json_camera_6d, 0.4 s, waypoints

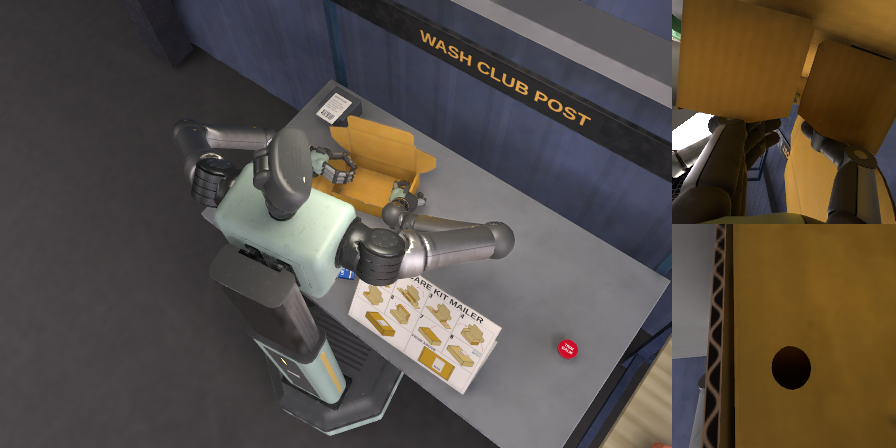R 248 -106 2059, 31 -33 89, -92 -34 20, 32, tips 0 -33 147, 23 15 145, 0 17 144, -23 17 144. L 48 -171 2069, 91 42 -5, 37 -75 54, 23, tips 0 29 141, 23 -7 146, 0 -11 146, -23 -11 147. Base. Camera 1864, -11 -44 -89
{"right": {"position": [0.248, -0.106, 2.059], "rotation": [-0.236, 0.879, 0.414, -0.920, -0.340, 0.197], "gripper": 0.032, "thumb": [0.000, -0.033, 0.147], "index": [0.023, 0.015, 0.145], "middle": [0.000, 0.017, 0.144], "ring": [-0.023, 0.017, 0.144]}, "left": {"position": [0.048, -0.171, 2.069], "rotation": [-0.192, 0.509, 0.839, 0.373, -0.753, 0.542], "gripper": 0.023, "thumb": [0.000, 0.029, 0.141], "index": [0.023, -0.007, 0.146], "middle": [0.000, -0.011, 0.146], "ring": [-0.023, -0.011, 0.147]}, "base": [0.000, 0.000, 0.000]}

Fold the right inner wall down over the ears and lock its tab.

{"right": {"position": [0.249, -0.102, 2.064], "rotation": [-0.239, 0.886, 0.396, -0.919, -0.339, 0.203], "gripper": 0.032, "thumb": [0.000, -0.033, 0.146], "index": [0.023, 0.016, 0.146], "middle": [0.000, 0.016, 0.144], "ring": [-0.023, 0.018, 0.143]}, "left": {"position": [0.048, -0.168, 2.071], "rotation": [-0.185, 0.514, 0.838, 0.372, -0.753, 0.544], "gripper": 0.023, "thumb": [0.000, 0.029, 0.141], "index": [0.023, -0.008, 0.147], "middle": [0.000, -0.011, 0.146], "ring": [-0.023, -0.011, 0.147]}, "base": [0.000, 0.000, 0.000]}
